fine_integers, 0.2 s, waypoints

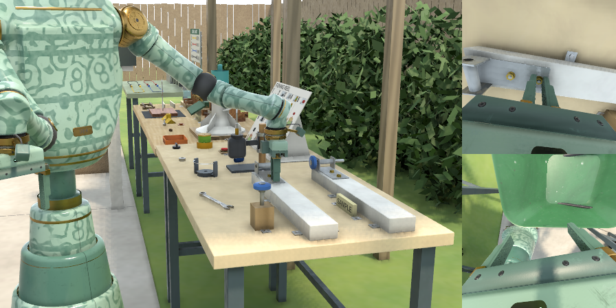R 430 -339 155, 0 0 -100, 0 -100 0, 110. L 430 485 57, 0 1 -100, 79 -61 -1, 13. Base. Camera 1473 -839 511, -66 71 -22, 73 68 0
42955,-33924,15463,31415,2,-12,11000,42990,48495,5749,-28072,-13856,-67,1252,0,0,0

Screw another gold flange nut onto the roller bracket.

42938,-33967,15449,31421,-7,-6,11000,42869,48378,5702,-30507,-6815,70,981,-7,-7,0
